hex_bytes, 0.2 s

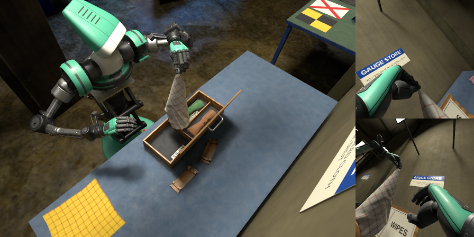R -201 935 613, 92 33 19, 35 -93 -11, 30, tips 15 24 124, 21 69 125, 4 70 125, -13 70 122, -28 72 109. L 16 715 751, 16 71 -69, -17 71 69, 0, tips 13 -51 122, 22 -50 126, 3 -51 125, -13 -47 122, -27 -49 110. Base. Camera 2069, 2 82 57, 100 -2 0

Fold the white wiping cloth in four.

800800800800800800AE0800800800800800800800800800800800800800800800800800800800800800FFF800800800800800800800800800800800800800800800800800800
